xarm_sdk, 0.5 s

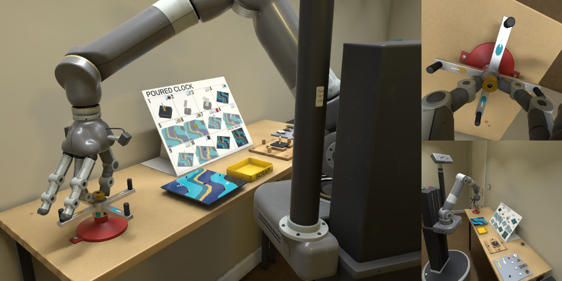R 216 536 957, 0 0 -100, -79 61 0, 22, tips 0 -27 177, 30 125 157, 0 18 176, -30 125 156. Base. Camera -595 473 1315, 92 -24 -30, -26 -97 -2
arm.set_servo_cartesian([216.2, 536.1, 957.0, -179.9, 0.0, -127.7])
arm.set_gripper_position(122)
arm.move_thumb(0.0, -26.7, 176.5)
arm.move_index(30.3, 125.2, 156.5)
arm.move_middle(0.0, 18.5, 176.0)
arm.move_ring(-30.3, 125.2, 156.4)
base.move(0.0, 0.0, 0.0)

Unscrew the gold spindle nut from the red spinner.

arm.set_servo_cartesian([215.9, 534.9, 956.9, -179.9, 0.1, -69.8])
arm.set_gripper_position(37)
arm.move_thumb(0.0, -17.6, 175.0)
arm.move_middle(0.0, 3.7, 169.7)
arm.move_ring(-30.3, 125.6, 156.0)
